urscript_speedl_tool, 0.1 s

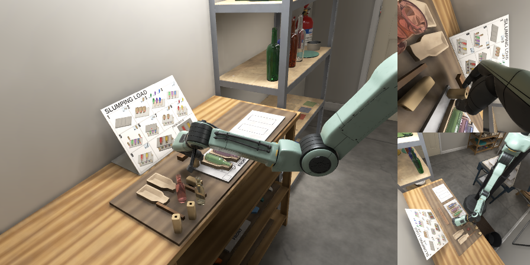R -80 623 898, 30 81 50, -82 -5 57, 21, tips 19 28 148, 20 85 150, 8 53 88, -13 48 80. Base. Camera 697, -5 50 86, 100 10 0

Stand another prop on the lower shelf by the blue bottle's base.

speedl(in_tool([-0.079, -0.006, -0.144, 0.00, 0.00, 0.00]), a=5)
rq_move(206)
set_thumb([0.000, 0.000, 0.000])
set_index([0.000, 0.000, 0.000])
set_middle([0.000, 0.000, 0.000])
set_ring([0.000, 0.000, 0.000])
set_base([0.000, 0.000, 0.00])
